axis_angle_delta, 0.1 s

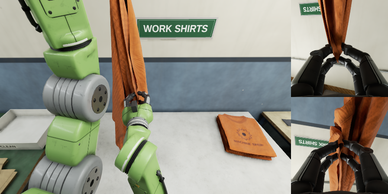R 520 28 530, 99 4 -15, -6 98 -18, 0, tips 19 -2 147, 18 12 147, -18 7 148, -18 -8 148. L 582 87 941, 97 -19 -17, 20 98 0, 0, tips 20 5 146, 18 -5 147, -18 -7 148, -18 3 146. Base. Head 0 37. Camera 121 1 843, 79 0 -61, 0 -100 0

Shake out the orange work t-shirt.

right position: 0.7 -3.3 2.4; rotation: -0.94 0.10 0.32 7.3; gripper: 0.0; thumb: 0.0 3.3 -2.4; index: 0.0 -4.7 -3.5; middle: 0.0 -4.6 -3.8; ring: 0.0 4.6 -3.7
left position: -0.4 2.0 -1.2; rotation: -0.91 0.33 0.26 7.4; thumb: -0.2 -3.2 -2.3; index: 0.0 4.5 -3.6; middle: 0.0 4.7 -3.8; ring: 0.0 -4.3 -3.6
base: 0.0 0.0 0.0
